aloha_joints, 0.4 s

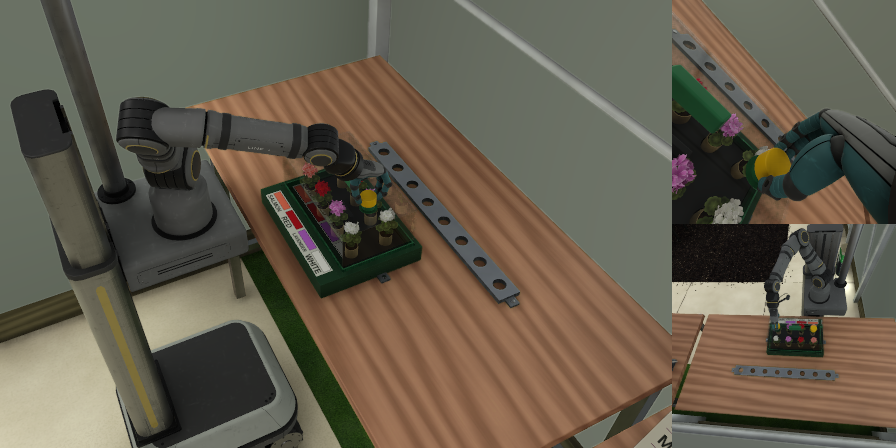R joints 122 36 91 110 -17 39 -32, 404 -252 182, 4 0 -100, 100 1 4, 29, tips 13 15 105, 17 57 105, 3 56 105. Torso joints 533. Base. Camera -103 -1146 1116, 31 64 -70, 90 -44 -1
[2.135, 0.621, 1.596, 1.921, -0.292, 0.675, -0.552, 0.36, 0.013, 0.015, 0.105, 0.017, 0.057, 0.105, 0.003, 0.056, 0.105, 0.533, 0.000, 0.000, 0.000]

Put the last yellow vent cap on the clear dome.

[2.116, 0.620, 1.567, 1.932, -0.297, 0.654, -0.544, 0.18, 0.013, 0.025, 0.104, 0.017, 0.052, 0.104, 0.004, 0.052, 0.104, 0.533, 0.000, 0.000, 0.000]
